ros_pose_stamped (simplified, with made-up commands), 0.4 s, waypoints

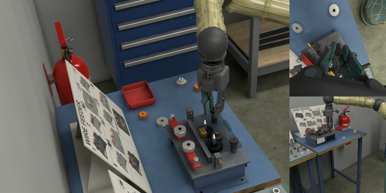R 737 -211 135, 0 1 -100, -47 88 1, 21. Camera 1400 611 1009, -37 -70 -61, -84 54 -11
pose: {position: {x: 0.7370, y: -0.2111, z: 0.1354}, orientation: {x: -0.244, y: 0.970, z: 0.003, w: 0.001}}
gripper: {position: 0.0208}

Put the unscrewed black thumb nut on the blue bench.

pose: {position: {x: 0.7365, y: -0.2111, z: 0.1527}, orientation: {x: -0.243, y: 0.970, z: 0.002, w: 0.000}}
gripper: {position: 0.0000}
